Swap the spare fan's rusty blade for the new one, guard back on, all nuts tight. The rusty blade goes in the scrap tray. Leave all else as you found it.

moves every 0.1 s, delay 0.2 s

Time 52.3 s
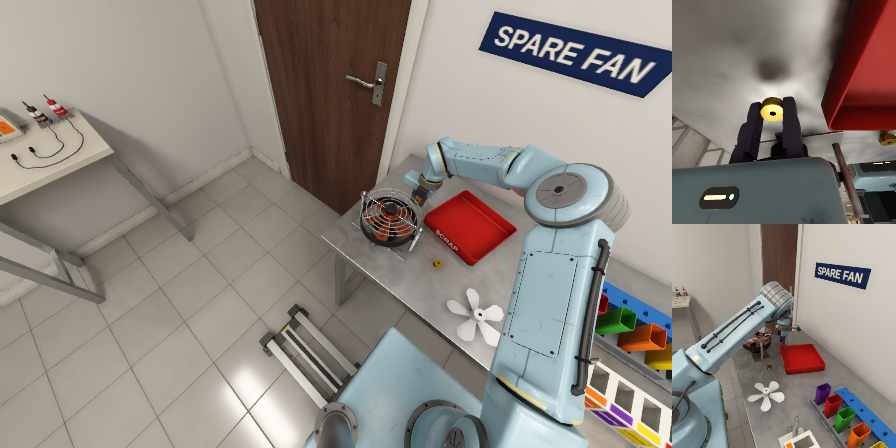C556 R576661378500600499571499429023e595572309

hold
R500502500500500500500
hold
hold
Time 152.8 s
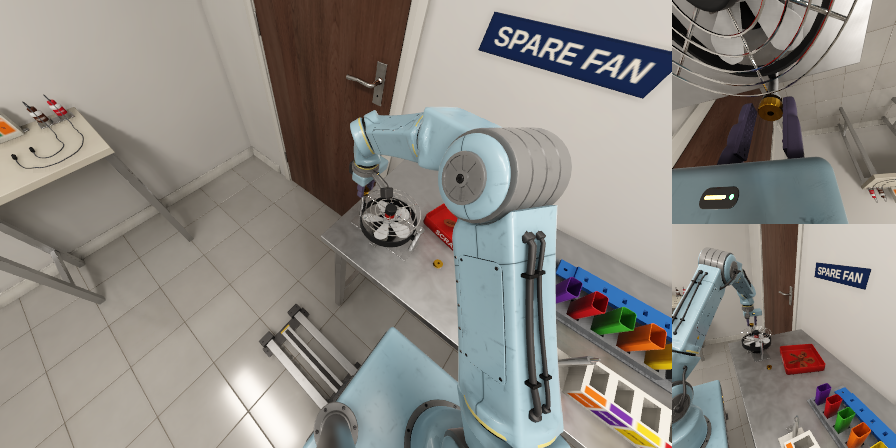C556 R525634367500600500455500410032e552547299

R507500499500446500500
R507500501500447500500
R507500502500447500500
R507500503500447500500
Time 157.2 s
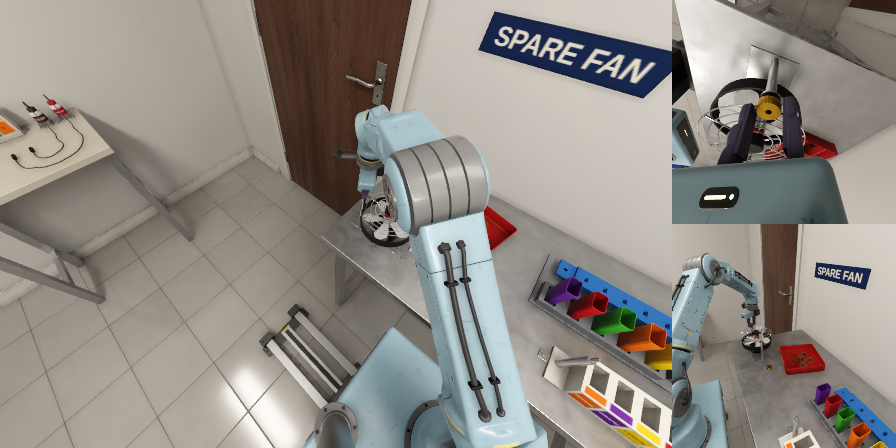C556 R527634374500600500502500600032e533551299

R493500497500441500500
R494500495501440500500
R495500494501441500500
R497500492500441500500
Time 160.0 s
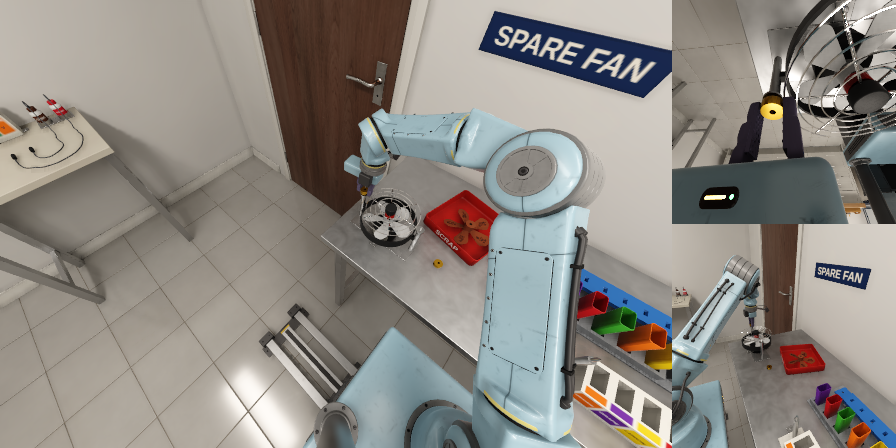C556 R529634368499600500570501429023e567551303

R496500498499554499500
R496500499499554499500
R496500500499554500500
R496500501499555500500
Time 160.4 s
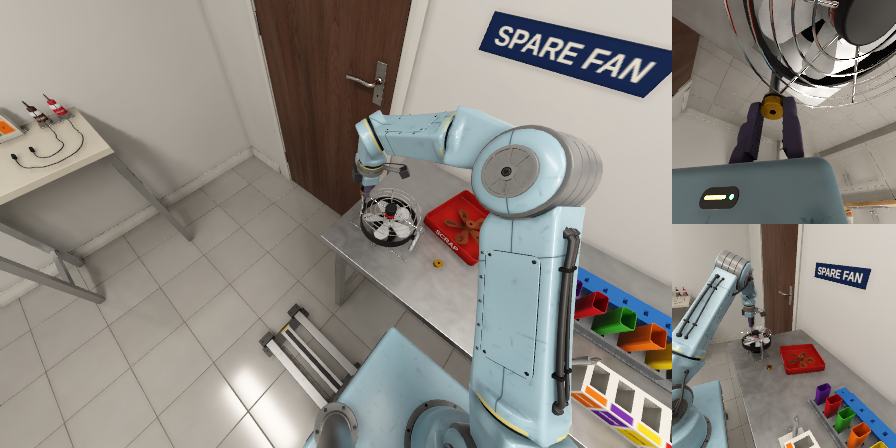C556 R526634368500600501486501401023e560548301

R496500503499555500500
R497500504499556500500
R498500504498555500500
R499500505498555500500
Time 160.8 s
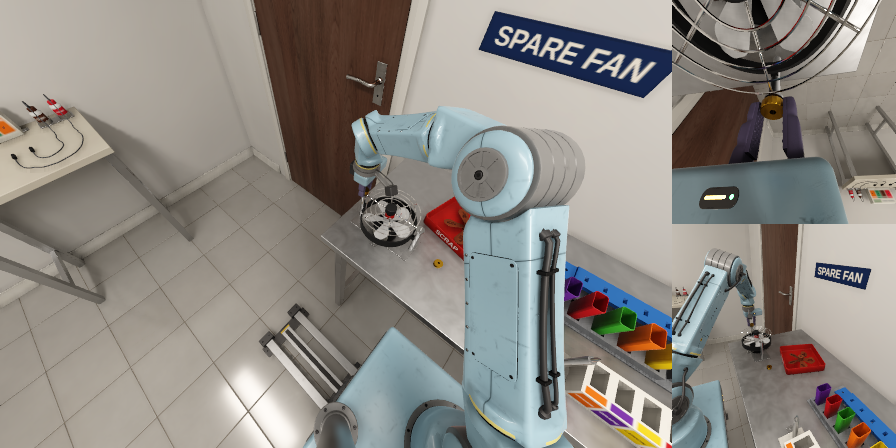C556 R524634369500600501417500444023e553547300

R500500505499557500500
R501500506499557500500
R502500506499558500500
R503500505499559500500
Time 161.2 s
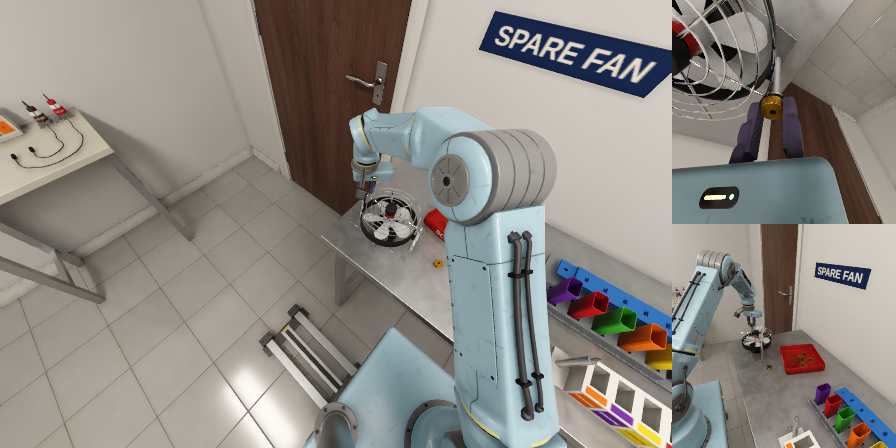C556 R524634371500600500403500525023e545548300

R504500505499558500500
R505500504499558501500
R506500503499558500500
R506500502499559500500
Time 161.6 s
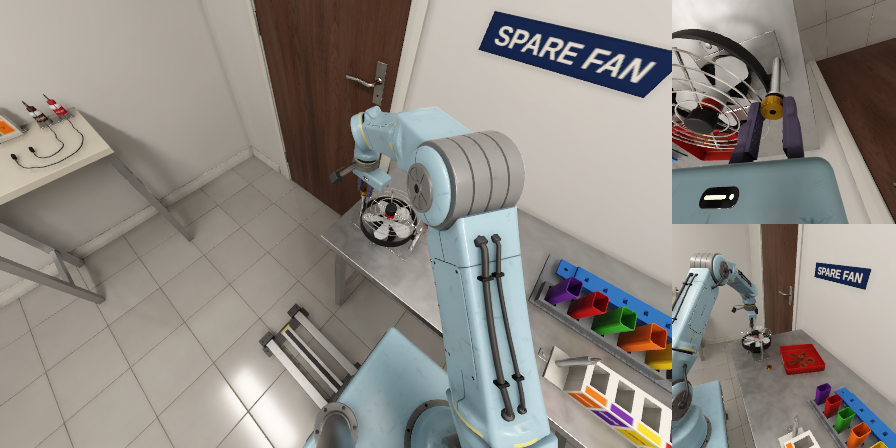C556 R525634373500600500448500586023e539549299

R506500501499559500500
R505500500499548500500
R503500500500524500500
R501500500500507500500
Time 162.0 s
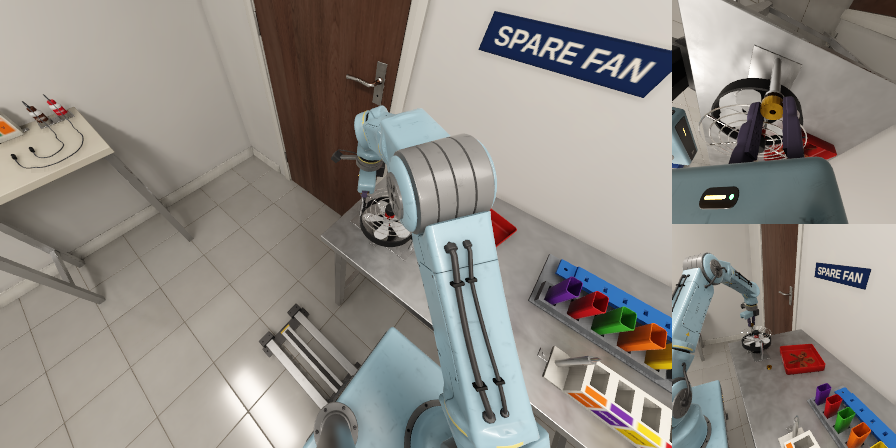C556 R528634373500600500532500595023e532550298

hold
hold
R501500502500499500510
R501500504500495500509
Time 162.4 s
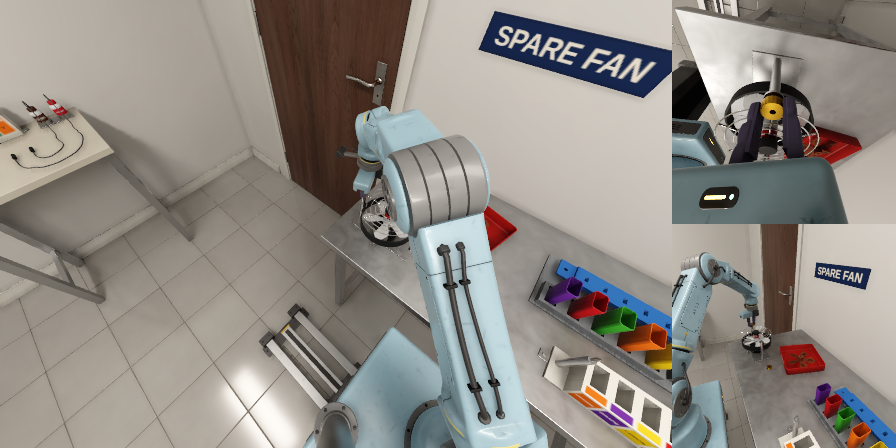C556 R528634373500600500534500594023e532550298

R498501503500475500500
R494500501500453500500
R492499500500443500500
R492500498501441500500
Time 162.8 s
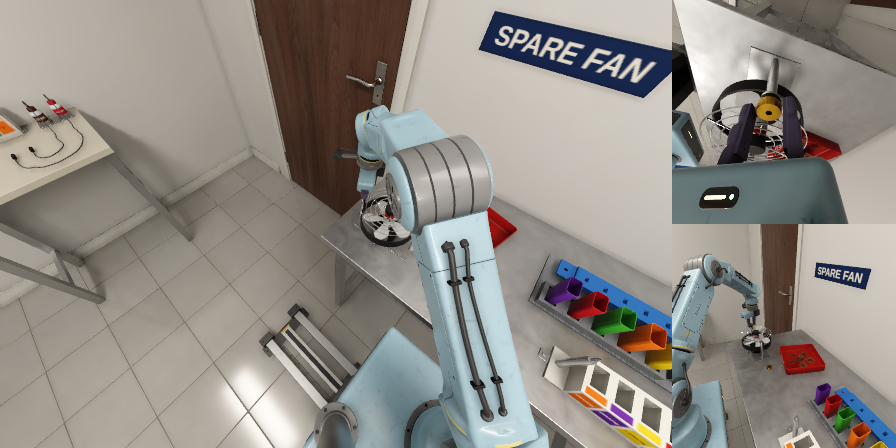C556 R527634374500600500498500600032e535551299

R493501496501440500500
R494500494500441500500
R495499493500441500500
R497500492501441500500
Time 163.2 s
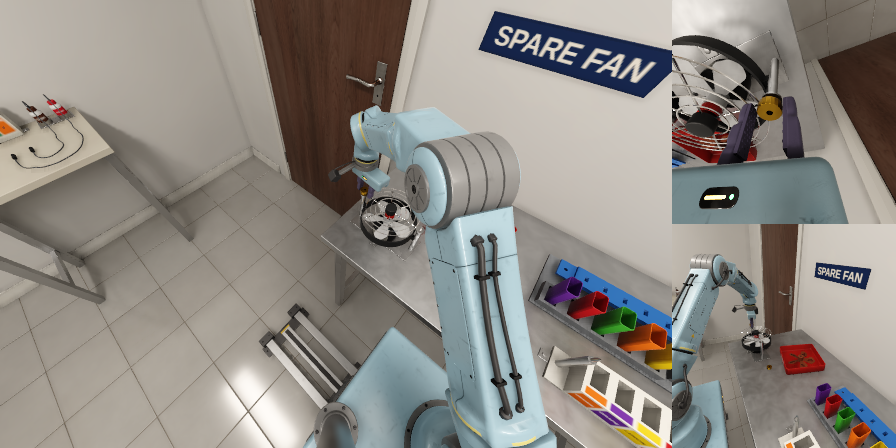C556 R524634373500600500421500561032e541549300

R499500492501442500500
R500500493500443500500
R502500493500444500500
R504500493501444500500
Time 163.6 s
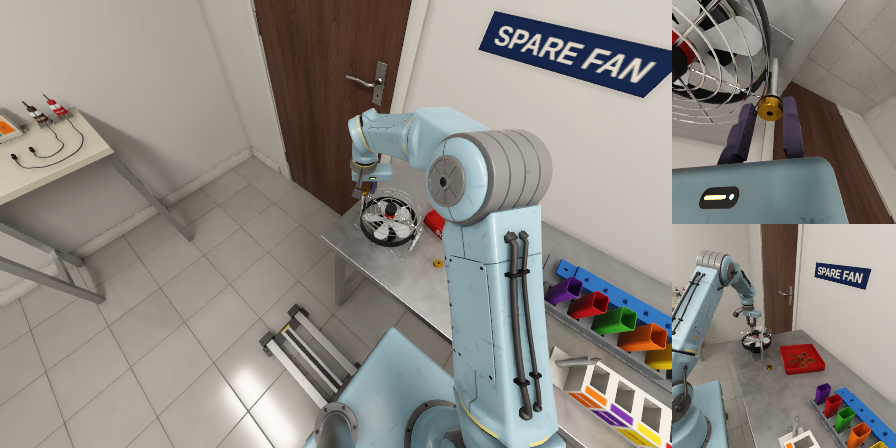C556 R523634369500600500406500467032e548548300

R505500494501445500500
R506500495500445500500
R507501497500447500500
R507500498501446500500
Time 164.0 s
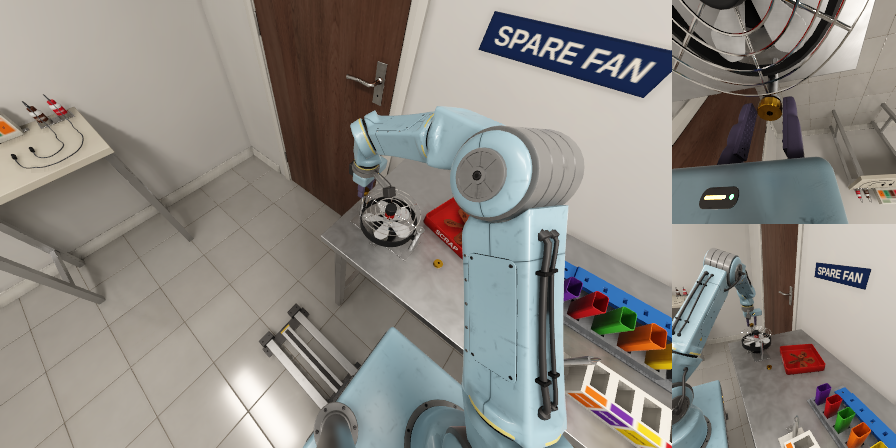C556 R525634367500600500461500408032e556547300

R507500499501446500500
R507500501500448500500
R507500503500449500500
R506500503500449500500
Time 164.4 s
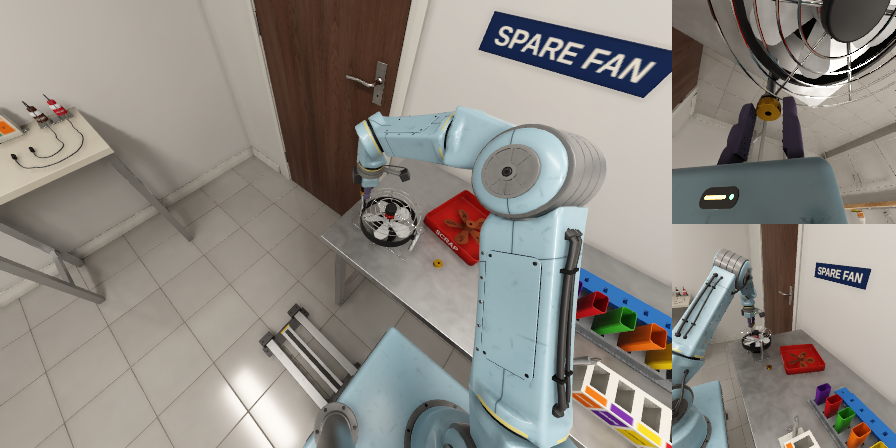C556 R528634367500600500539500408032e563549301

R505500504500449500500
R504500505500456501500
R503500504500466501468
R500500503500479500500
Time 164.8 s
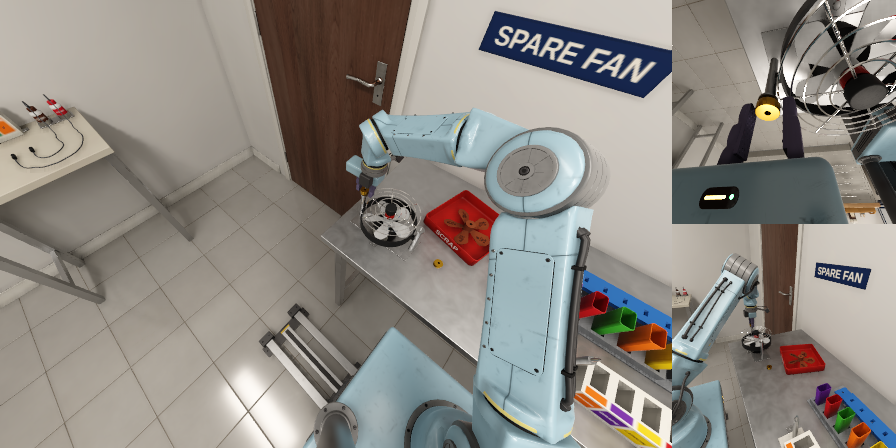C556 R530634368500600500586500449032e568552303

R497500502500493500500
R498500498500516500500
R498500496500538500500
R498500495499549500500
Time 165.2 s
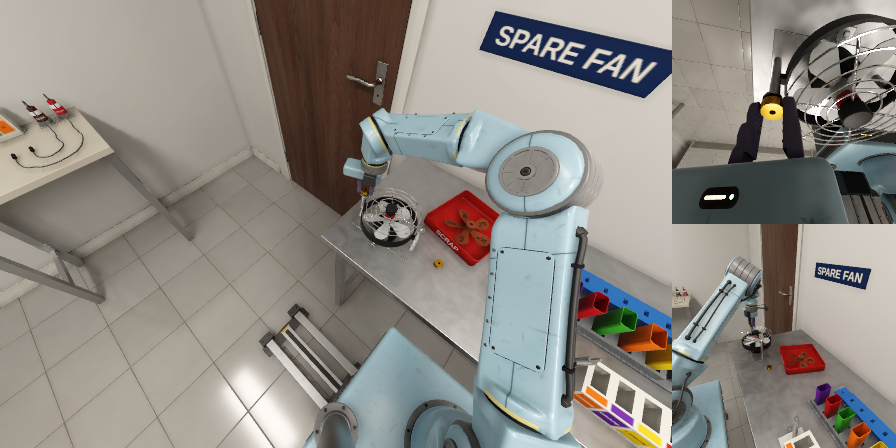C556 R529634369500600500587500450023e568553304

R497500496499552500500
R496500497499554499500
R496500498499554499500
R496500499499555499500
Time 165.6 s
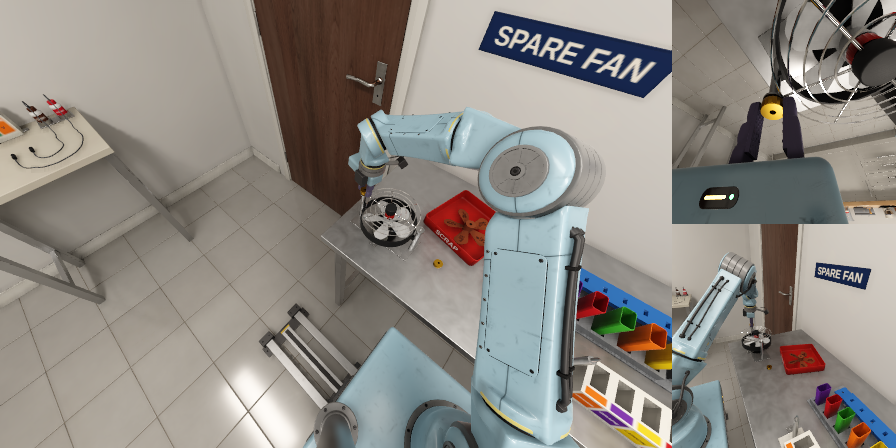C556 R528634368500600500538500407023e563549302

R496500500499554500500
R496500501499555500500
R496500502499555500500
R496500503499556500500
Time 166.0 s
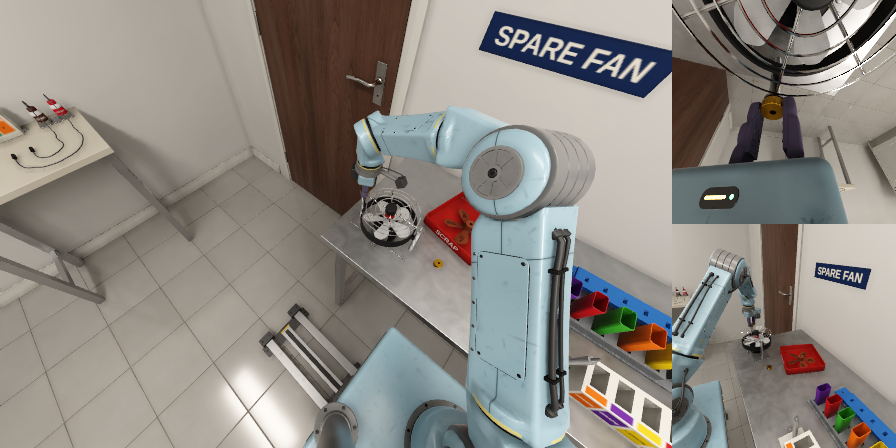C556 R526634368500600501458500409023e556547300

R497500504499555500500
R498500505498557500500
R500500506498557500500
R501501506499557500500
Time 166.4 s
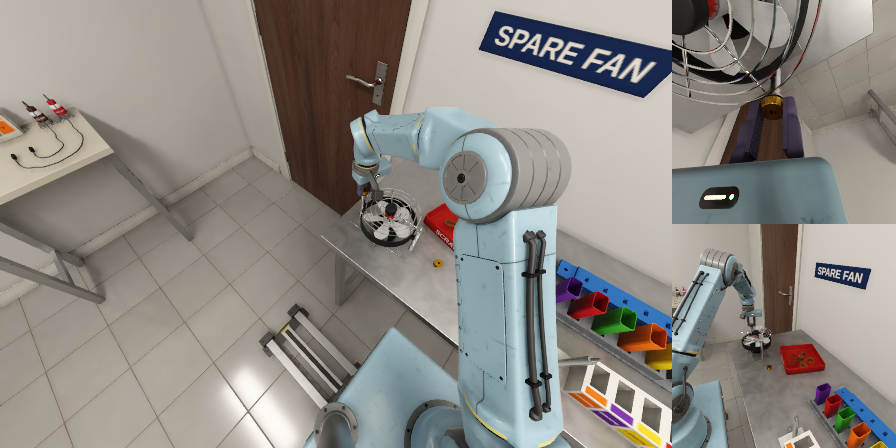C556 R524634370500600500401500483023e548547300

R502501506499557500500
R503500505499558500500
R504500505499557500500
R505501504499558500500
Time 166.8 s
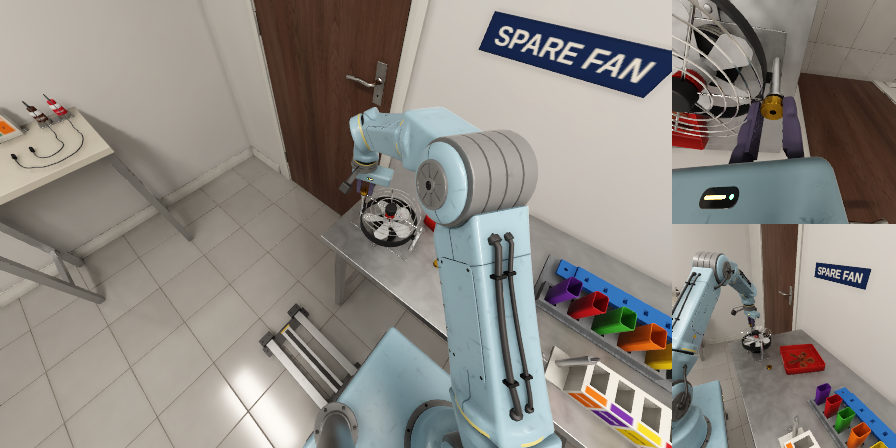C556 R525634372500600500423500564023e541549299

R506501503499558500500
R506500502499556500500
R505500501500536500500
R502500500500514500500
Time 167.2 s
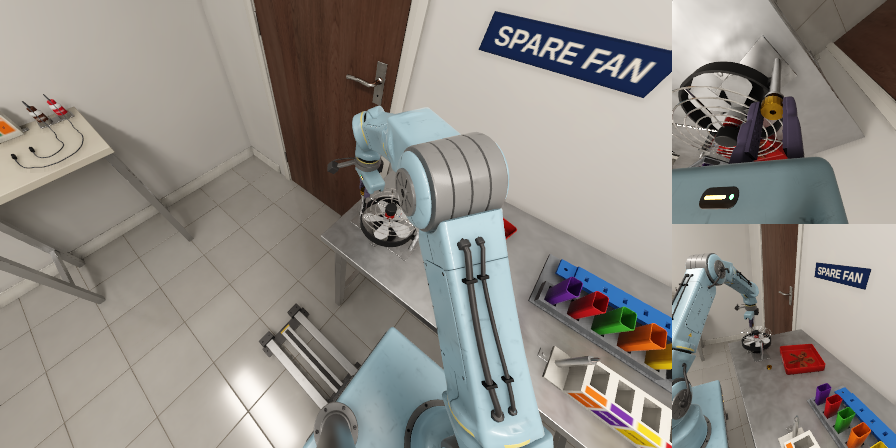C556 R526634373500600500487500599023e535550299

hold
hold
R502500500500511500500
R503500500500523500500
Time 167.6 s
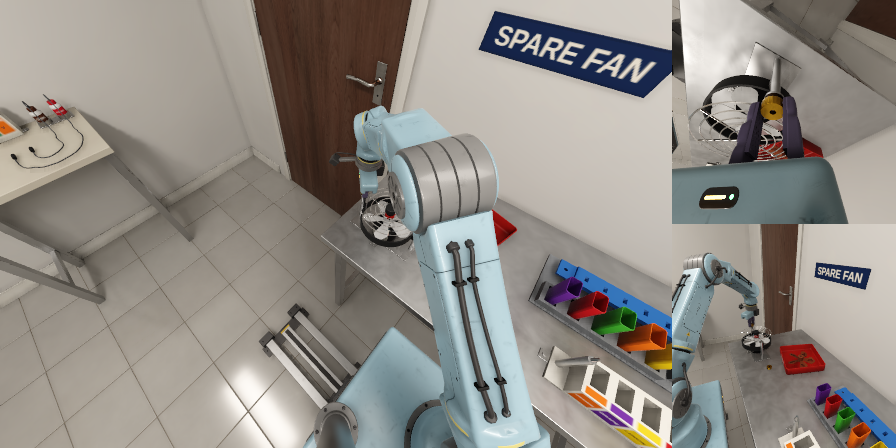C556 R527634373500600500500500600023e534550299

R504500500500527500500
R504500499499528500500
R503500499499528500500
R503500499500527500500
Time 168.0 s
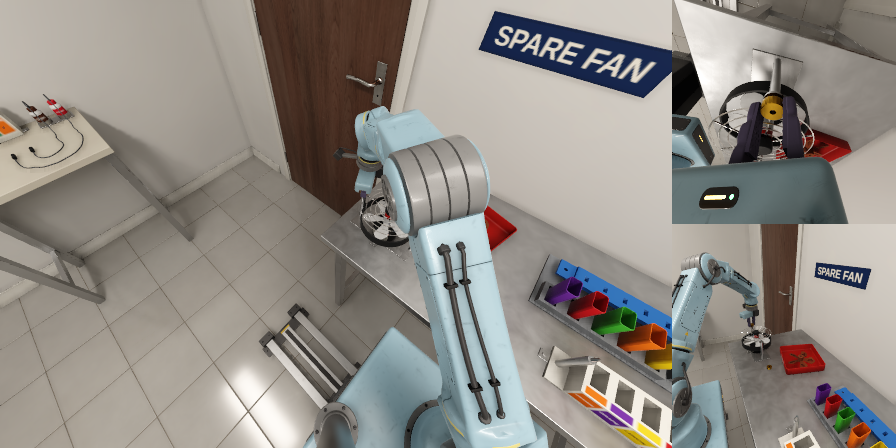C556 R528634373500600500536500593023e531550298

R502500499500518500500
hold
hold
R501500500500509500500
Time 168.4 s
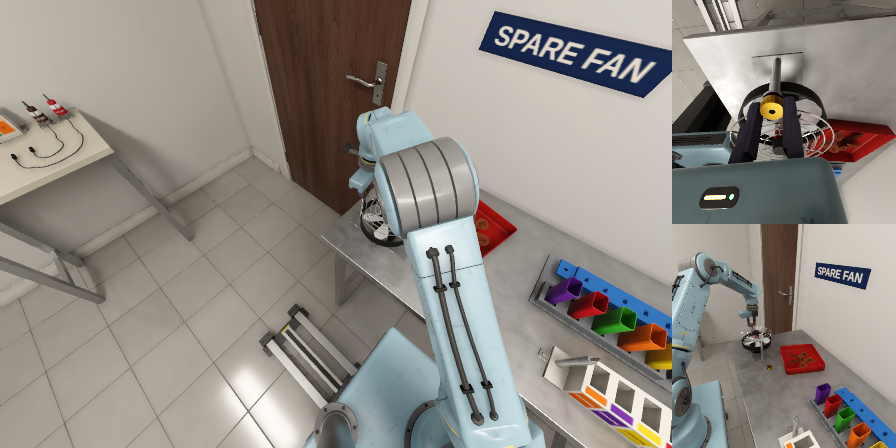C556 R529634373500600500557500582023e529551297

R501500499500516500500
R501500499500519500500
R501500499500518500500
R500500499500511500500
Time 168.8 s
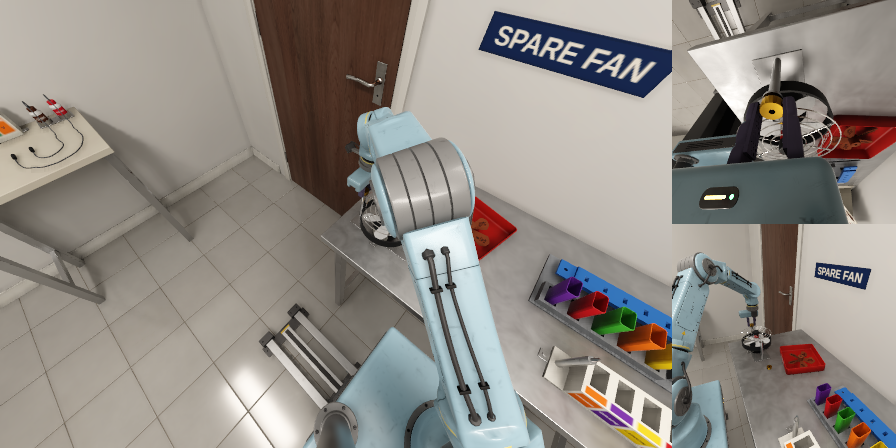C556 R529634372500600500573500568025e528551297

hold
hold
R500500500500501500510
hold
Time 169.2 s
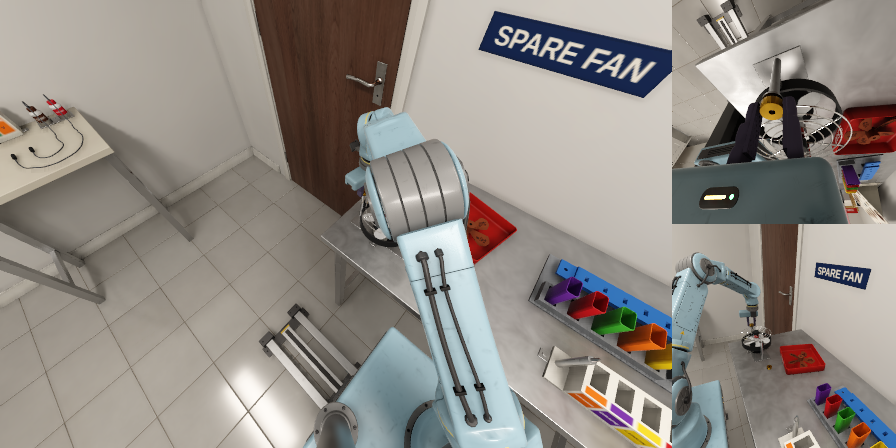C556 R529634372500600500577499564025e527551297

hold
hold
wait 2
R501497500
R502492501
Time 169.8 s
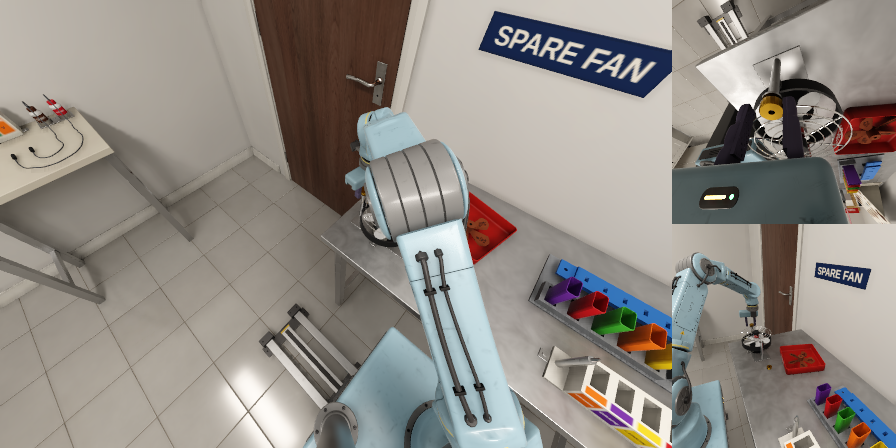C556 R529634372501600500577499564035e527551297

R502482501
R503474499500497500500
R514469488500480500500
R527470477500461500500
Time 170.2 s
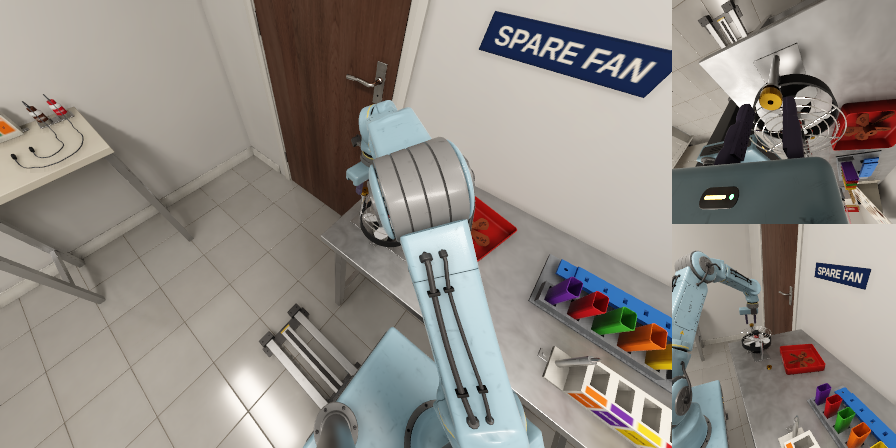C556 R530627372500600500576499565035e528548295

R535477469500455500500
R538487465500454500500
R538497463500455500500
R539504462500456499500
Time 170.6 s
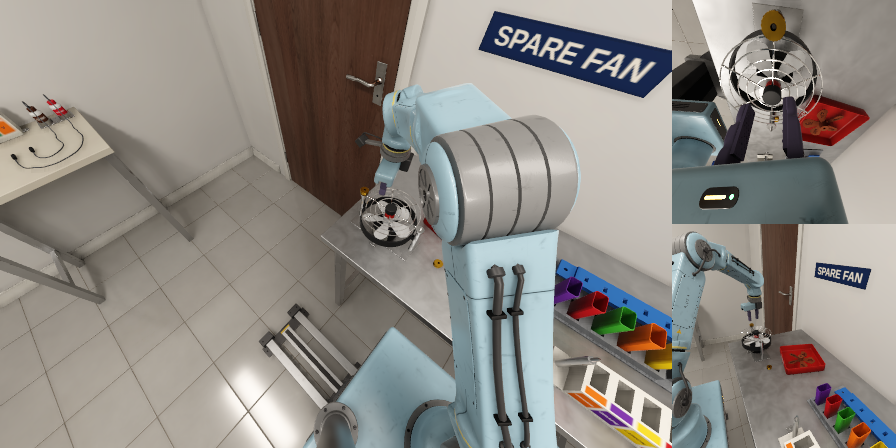C556 R544617360500600500523500597035e541534284

R539512461500455499500
R537518462500456500500
R535526462500455500500
R532533464500455499500
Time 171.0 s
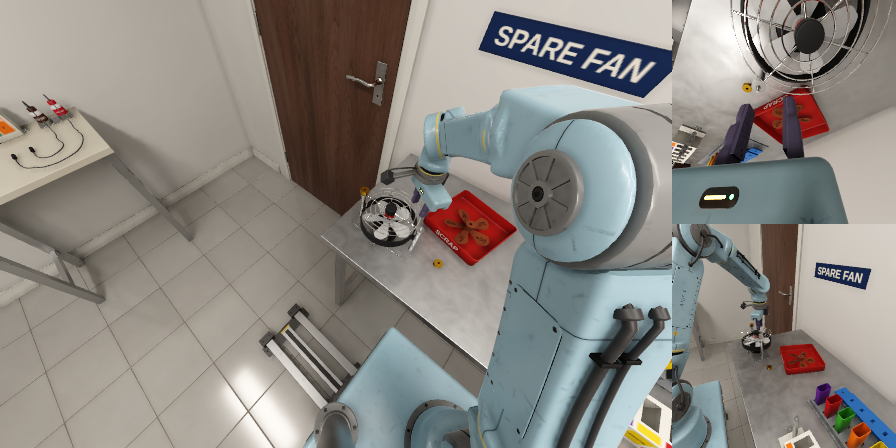C556 R561622343500600500458499591035e554526275

R527541469500456499500
R522546474500457499500
R517547479500459499500
R511543485500464499500
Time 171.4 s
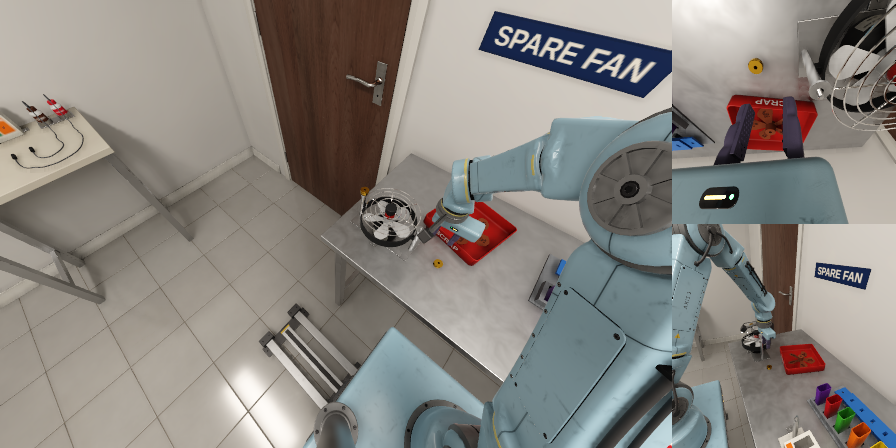C556 R573639329500600500410500544035e565527275

R506532491500474500500
R503520495500485500500
R501510498500493500500
hold
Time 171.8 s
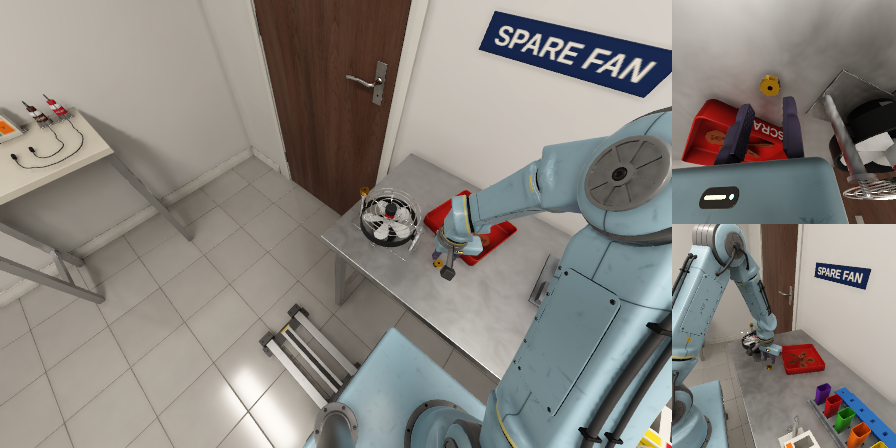C556 R576653325500600500400500504035e572532283

R500500500
hold
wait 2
R500505500
R501510500
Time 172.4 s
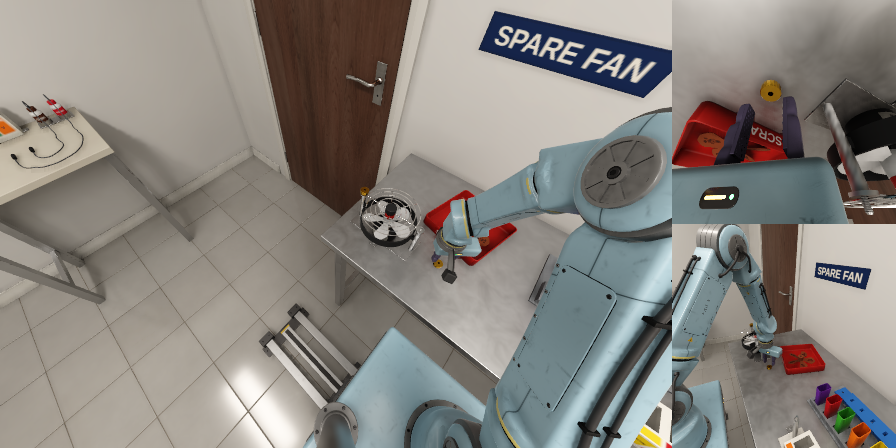C556 R576654324500600500400500503035e572533283

R501515500
R502517500500500499500
R502514500
R502509500
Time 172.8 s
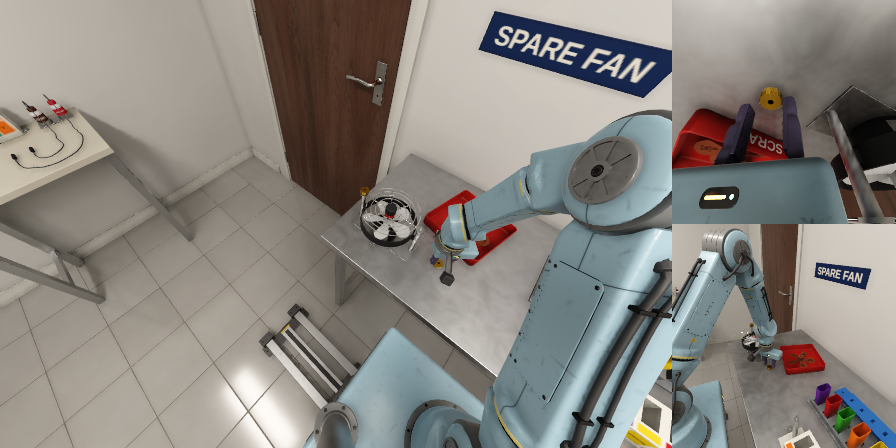C556 R576660324500600500400500503035e573536288

R502504500
hold
hold
R500499500500500500465
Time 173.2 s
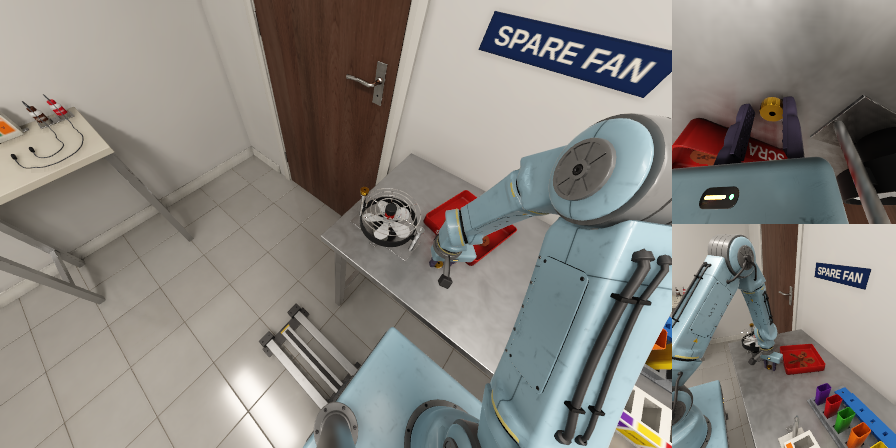C556 R577663324500600500400500503035e573538289

hold
R500500500
hold
hold
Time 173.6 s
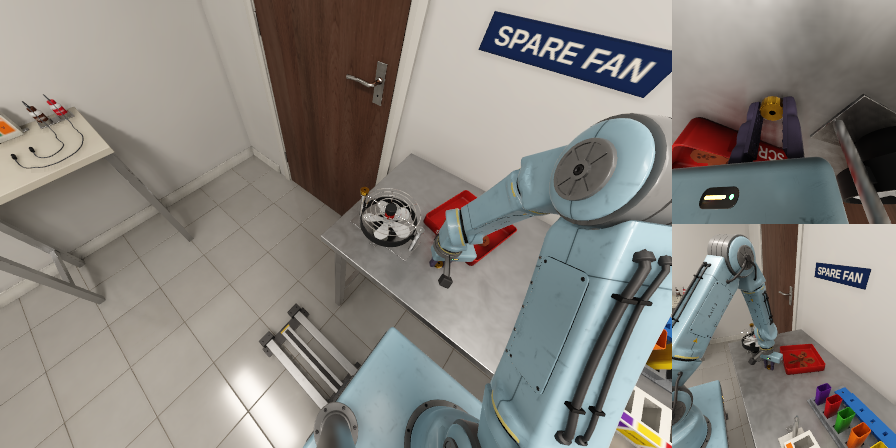C556 R577662325500600500400500503023e573538289

hold
hold
hold
R500496500500499500500
R500491500500497500500
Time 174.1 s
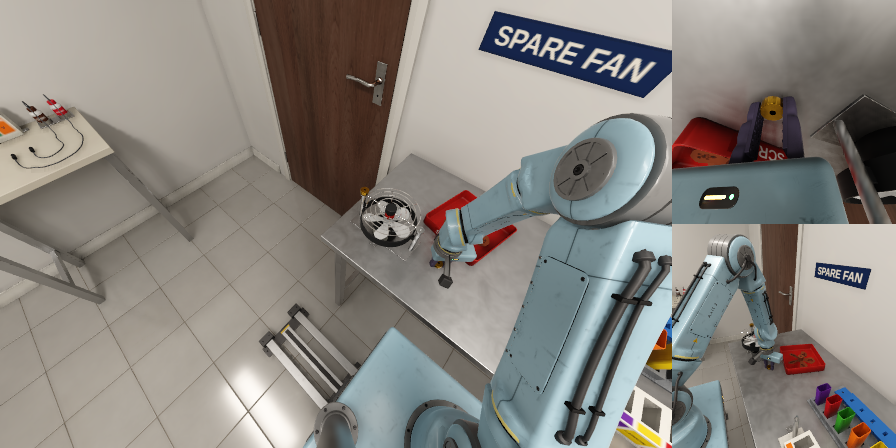C556 R577662325500600500400500503023e573538289

R500484499500489500500
R499478498500479500500
R499474497500468500500
R499473497500459500500
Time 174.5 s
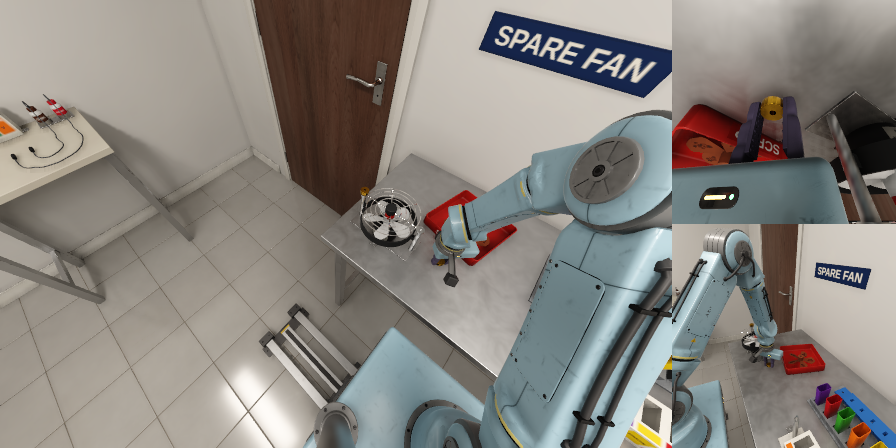C556 R577656324500600500401500485023e574533284

R500474499500453501500
R499474500500450501500
R499475501500451500500
R497474502500450500500
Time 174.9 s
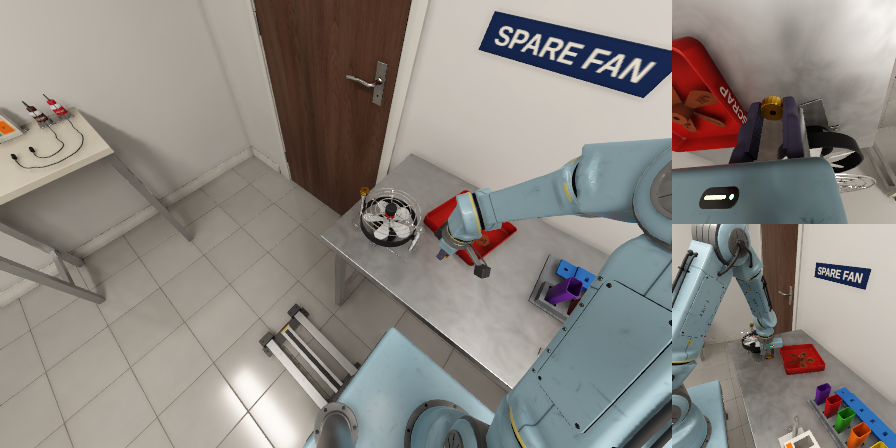C556 R576643324500600500439500420023e580528274

R496475504500451500500
R496477507500450500500
R494479509500450500500
R492480511500451501500
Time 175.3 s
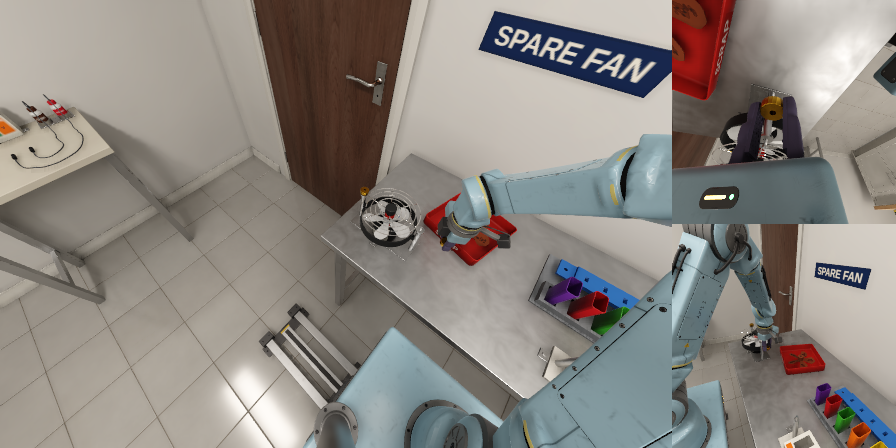C556 R575633325501600500501500400023e584526267

R489482514500451501500
R488486515500451500500
R486491517500451500500
R486497517500454500500
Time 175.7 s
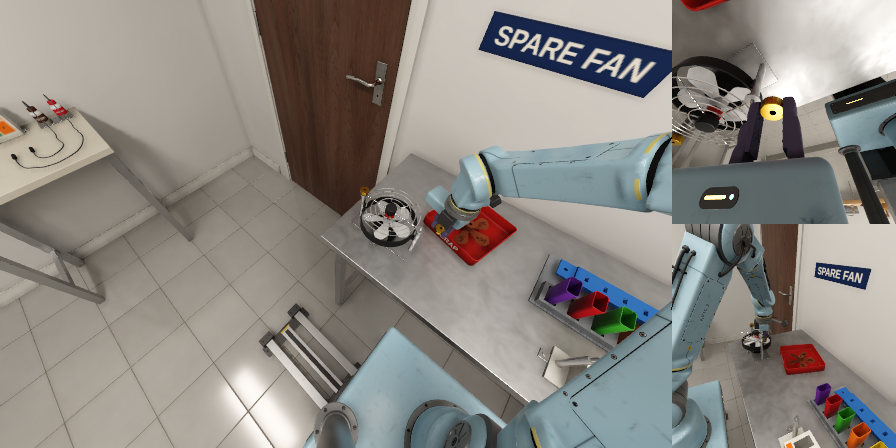C556 R570625332501600500575500434023e588527267

R489505514500463501500
R492511509500474501500
R496511505501485500500
R499509502501494500500
